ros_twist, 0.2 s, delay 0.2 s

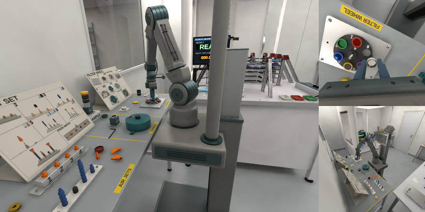R 321 -291 68, 0 0 -100, -52 86 0, 29. Base. Camera -36 757 420, 26 -90 -35, -96 -26 -5

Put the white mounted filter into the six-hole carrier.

twist: {linear: {x: 0.001, y: -0.005, z: -0.003}, angular: {x: 0.00, y: 0.00, z: 0.00}}
gripper: {position: 0.025}
cmd_vel: {linear: {x: 0.000, y: 0.000}, angular: {z: 0.00}}
